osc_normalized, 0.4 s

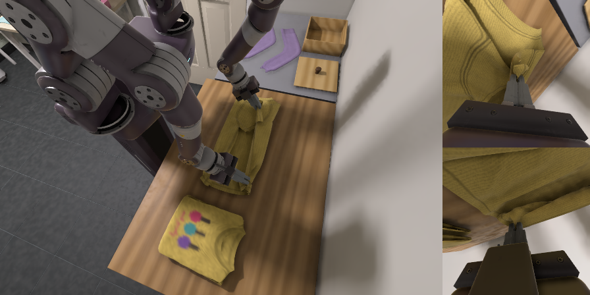R 403 -149 57, 71 9 -70, 5 98 18, 4. L 365 177 62, 55 -2 -84, 81 28 52, 4. Base. Camera 451 -388 728, -22 44 -87, 94 33 -7

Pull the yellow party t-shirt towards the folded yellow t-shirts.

[-0.047, -0.043, -0.049, -0.007, -0.187, -0.018, 0.95, -0.067, 0.006, -0.088, -0.102, -0.146, 0.116, 0.96, 0.000, 0.000, 0.000]
